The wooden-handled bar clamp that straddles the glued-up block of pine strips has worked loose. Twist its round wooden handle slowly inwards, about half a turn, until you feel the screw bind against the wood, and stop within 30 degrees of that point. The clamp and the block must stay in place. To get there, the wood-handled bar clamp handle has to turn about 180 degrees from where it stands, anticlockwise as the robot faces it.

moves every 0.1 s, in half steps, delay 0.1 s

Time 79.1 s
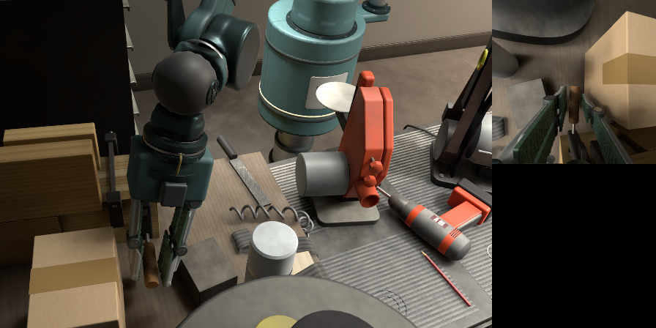C543 R477667366490596473404484479034e535505502

R498500501505500481500
R499502498501500493500
hold
R500500500
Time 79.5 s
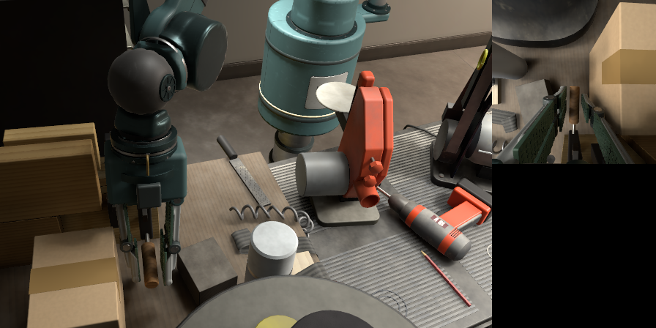C543 R476667366502597476402496479034e532506501

R501500502500500500466
R500500500
hold
hold
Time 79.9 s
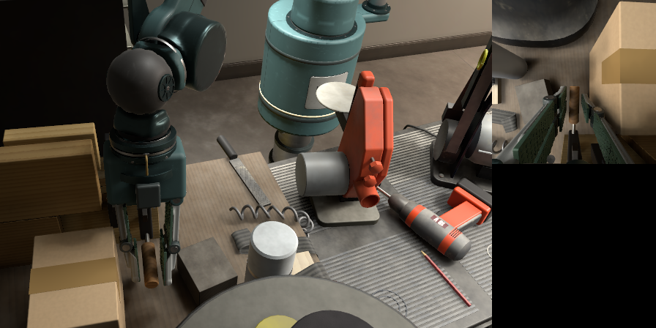C543 R476667366502597476402497478033e532506501

hold
hold
hold
R500504500
R500508500499500503500
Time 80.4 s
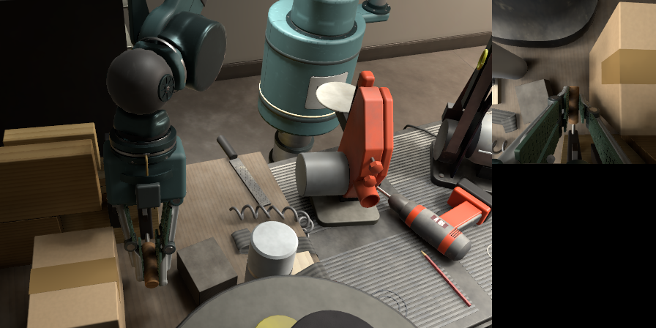C543 R476667366502597476402497479020e532506501

R500508500496500515500
R503508501492500527500
R503508501491500534500
R502508499493500534500
